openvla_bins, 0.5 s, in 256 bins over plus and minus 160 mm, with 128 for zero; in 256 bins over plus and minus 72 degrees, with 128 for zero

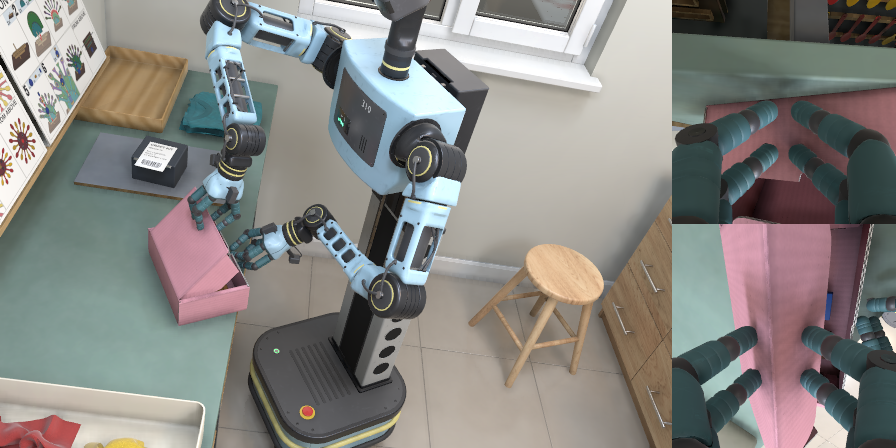R -286 -7 1474, -43 76 48, 79 6 61, 29, tips 19 -25 130, 19 20 129, -19 20 129, -19 -25 130. L -236 76 1594, -90 36 23, 8 66 -75, 9, tips 19 13 131, 19 -12 131, -19 -12 131, -19 12 130. Base. Camera 1960, 18 -75 -64

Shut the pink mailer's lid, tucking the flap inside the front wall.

135 144 148 115 109 146 94 128 111 132 128 149 135 128 151 136 128 103 135 128 128 128 128 128 128 20 128 128 128 128 128 128 128 128 128 128 129 128 128 128 128
